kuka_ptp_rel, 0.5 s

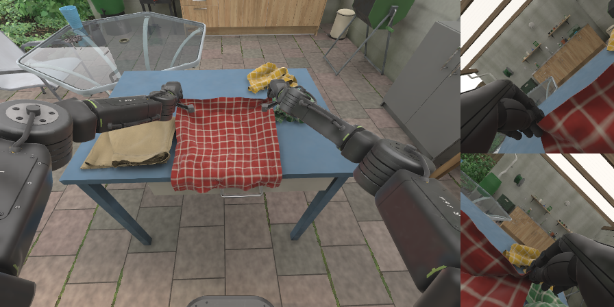R joints 68 22 -73 52 14 -26 60, 790 -154 896, 53 6 -84, 84 9 54, 0, tips 12 41 104, 19 44 106, 3 42 107, -11 39 102, -23 40 92. L joints 87 25 -117 60 11 -32 106, 778 189 895, 54 1 -84, -84 -3 -54, 0, tips 10 -58 96, 17 -36 103, 4 -30 100, -11 -38 102, -23 -40 92. Torso joints 679. Base. Head 0 50. Camera 132 0 1345, 64 0 -77, 0 -100 0

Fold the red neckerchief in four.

R: PTP_REL {A1 -0.06, A2 -1.11, A3 1.44, A4 -1.89, A5 -2.09, A6 1.05, A7 0.42}
L: PTP_REL {A1 -0.61, A2 0.01, A3 1.38, A4 -1.41, A5 -1.86, A6 0.84, A7 0.31}
L: GRIP(0.4)
